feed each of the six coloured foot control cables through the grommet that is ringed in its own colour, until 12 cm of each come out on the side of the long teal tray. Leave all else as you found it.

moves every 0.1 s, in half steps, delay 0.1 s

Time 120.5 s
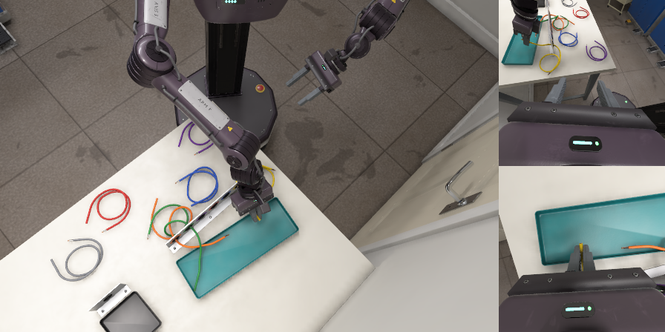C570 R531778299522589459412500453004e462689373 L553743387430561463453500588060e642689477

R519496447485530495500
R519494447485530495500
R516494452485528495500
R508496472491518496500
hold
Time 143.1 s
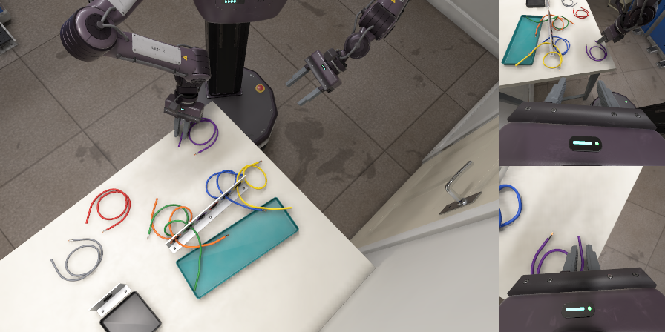C570 R469785369485585450404500529016e429676379 L553743387430561463453500588060e642689477

R488502519500516500500
R484500520500520500500
R486500519500522500500
R501500524500524500500e554504483
R517500531500528500500e587496477
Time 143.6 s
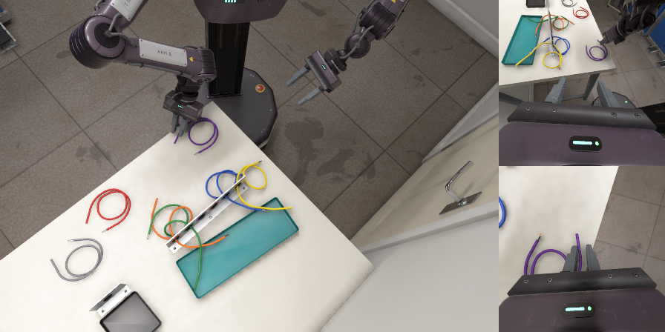C570 R467786374476586454412500547016e436680376 L553743387430561463453500588060e642689477

R524498534498530500500e598494481
R522498534498528500500e588494490
R513500524500516500500e548496496
R502500508500506500500
hold
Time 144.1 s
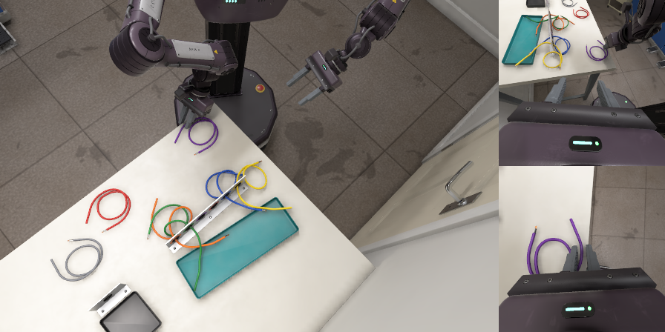C570 R472786380467585459422500563016e454679373 L554743387430561463453500588060e642689477

R496500501500500500484
hold
hold
hold
hold
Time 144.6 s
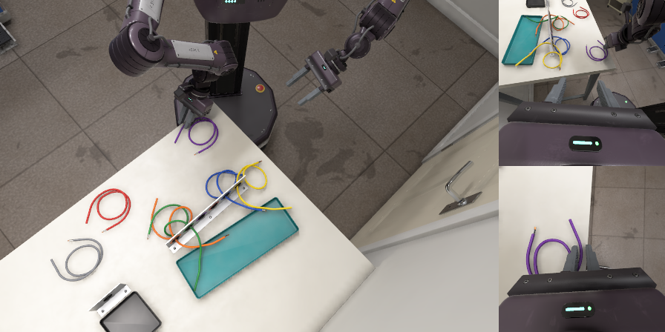C570 R471786380467585459422500563007e454679373 L553743387430561463453500588060e642689477

hold
hold
hold
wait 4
R497468495502488500500e494450509
R495436485502476500500e482402522
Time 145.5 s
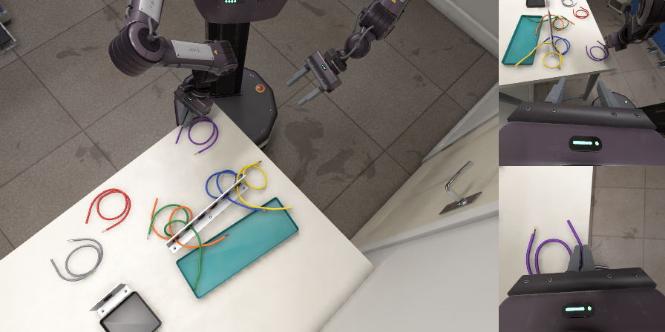C570 R471786380467585459421499562004e454675374 L553743387430561463453500588060e642689477

R491420467505470497500e427394540
R487416450507468496500
R485414440509466496500
R487414437510464498500e344478582
R487414437510462498500
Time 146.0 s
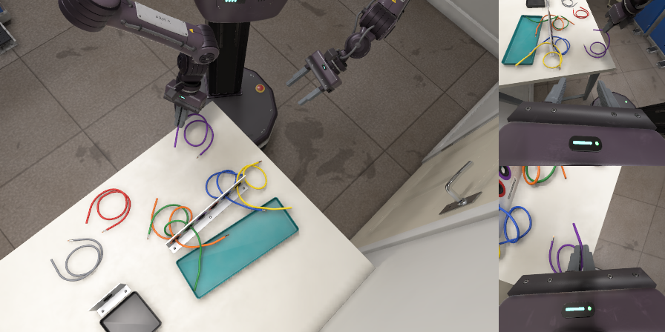C570 R469766369481588457408499539004e430655386 L553743387430561463453500588060e642689476

R487416437510464498500
R486422433508464498500e427518560
R484432426506462501500e447526540
R480448416504462499500e462534522
R479462408501462496500e474534512
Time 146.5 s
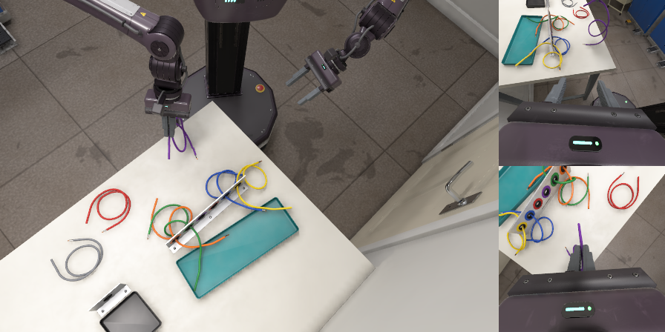C570 R466744351497592461400499504004e403658405 L553743387430561463453500588060e642689477

R477478403498464492500e484536501
R477488401496464493500e496528491
R479494400496464493500
R482498406496464493500
R491514426494464493500e514522470
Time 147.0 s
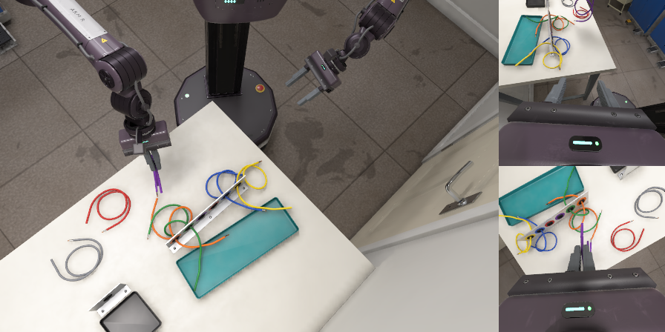C570 R459738320519591464406506467004e401666403 L553743387430561463453500588060e642689477

R502532451491464494500
R516556480487464495500
R528572506485466497500
R536582523485466497500
R538584527485468495500
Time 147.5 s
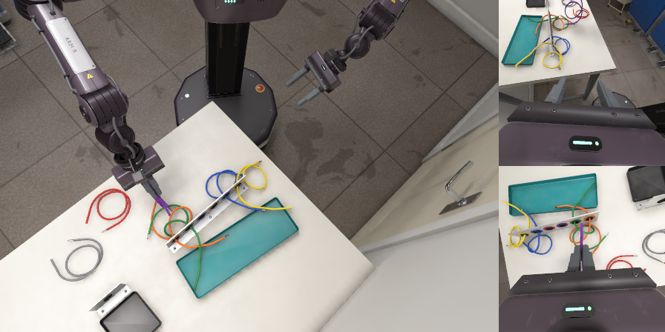C570 R463752312535586464422505437004e400675401 L553743387430561463453500588060e642689477

R539584529484470493500e492546500
R539578529487474495500
R537566529491484498500
R534552526496494499500
R522530516500498498500
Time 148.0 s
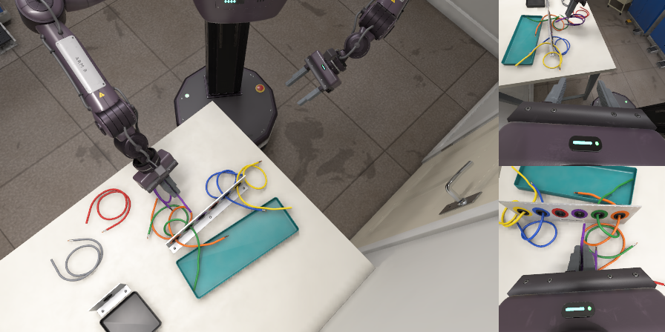C570 R473772319546581463438499421004e400684399 L553743387430561463453500588060e642689477

R508508507
hold
hold
hold
hold
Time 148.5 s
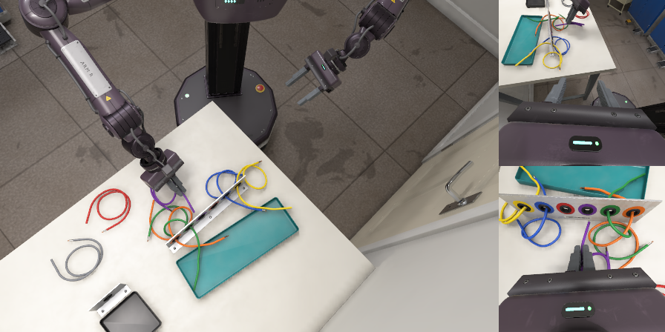C570 R474775320547580463439500421004e400685399 L553743387430561463453500588060e642689477

hold
R500496502
hold
hold
hold
R507490496500492500500
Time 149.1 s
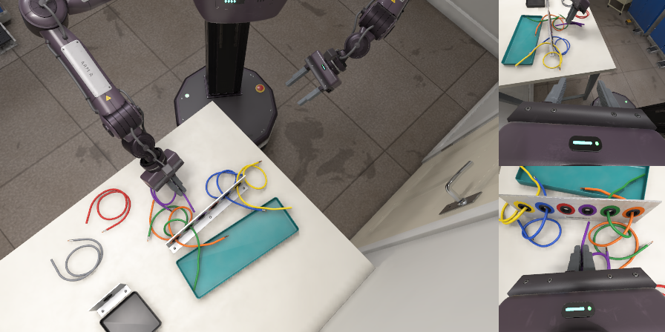C570 R475775320547580463438500421004e400684399 L553743387430561463453500588060e642689477

R516482488500484500500
R519486484
R517496484
R517500484
R515498485
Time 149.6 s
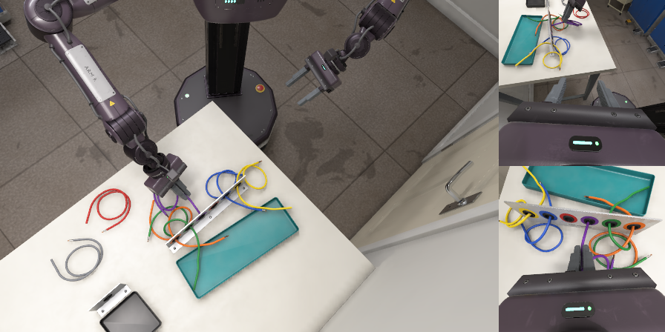C570 R479773315549581467444500417004e404684394 L553743387430561463453500588060e642689477

R508498490
hold
hold
hold
hold
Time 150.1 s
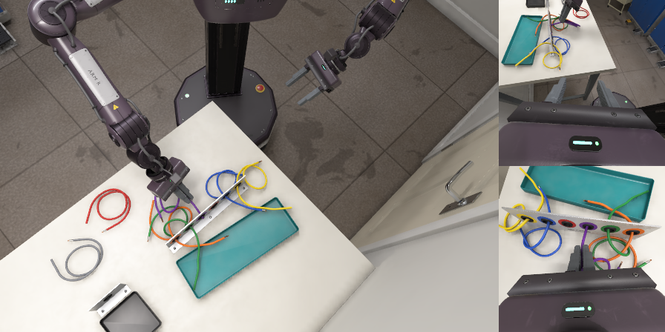C570 R480773314549580467444500417004e406684393 L553743387430561463453500588060e642689477

R511504485500510502500
R524510468501520504500
R529514463503524503500
R527510466503522503526
R516506480501514504500
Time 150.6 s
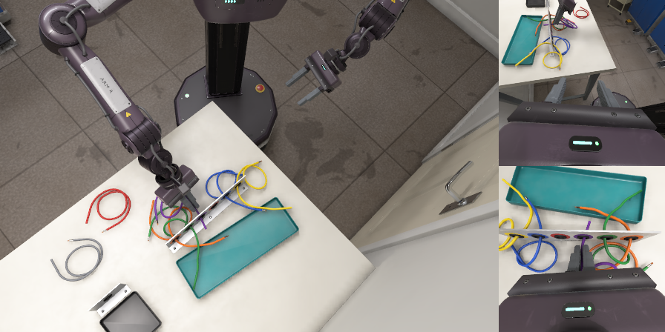C570 R486776306542583462432501427004e414685386 L553743387430561463453500588060e642689477

hold
hold
hold
hold
R498494502500500500504
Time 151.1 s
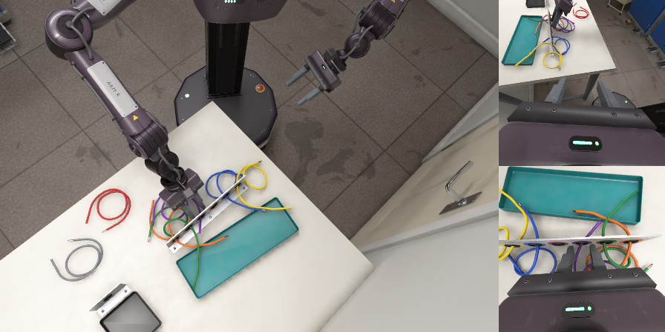C570 R487776306540583460430500429030e415685386 L553743387430561463453500588060e642689477

R496474501503504503500
R496450499505506505500
R500442490505506505500e517468492
R505450483505504505500e528470486
R503470485
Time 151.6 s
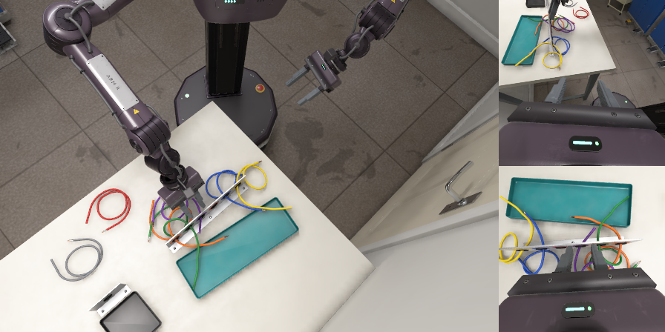C570 R486766304536585462427500431034e416681385 L553743387430561463453500588060e642689477

R501490496502500500503
hold
R499498504500500500500
hold
hold
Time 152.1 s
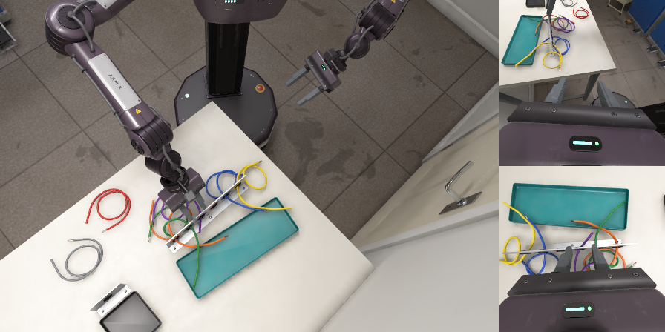C570 R487764302535586463427500431037e418678384 L553743387430561463453500588060e642689477

hold
R498500500
hold
hold
hold
R505500497503506514496
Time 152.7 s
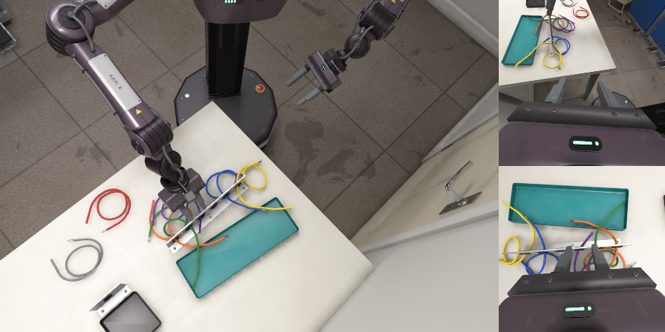C570 R487764302535586463427500431037e418678384 L553743387430561463453500588060e642689477

R512500489505512525493
R517498486508514529500
R516498486509514531490
R514496487509514531500
R510498490510516529500
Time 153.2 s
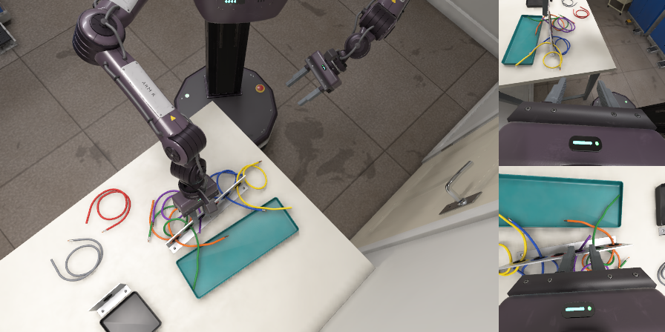C570 R491764298507594467421485440027e440675376 L553743387430561463453500588060e642689477

R505508493511514524500
R501520496512510518500
R495528497511506514500
R489532498510504510500
R488534501510504508500
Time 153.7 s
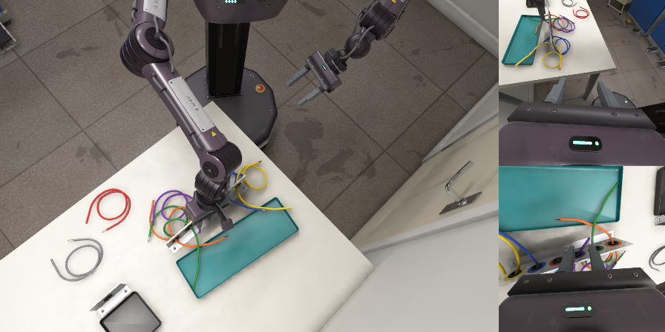C570 R491769297489597477419478445027e459679373 L553743387430561463453500588060e642689477

R488536501512504508500
R488536502512502508500
R493530506509502506500e581572524
R508514509e555546517
R517500515500500502500e520506508
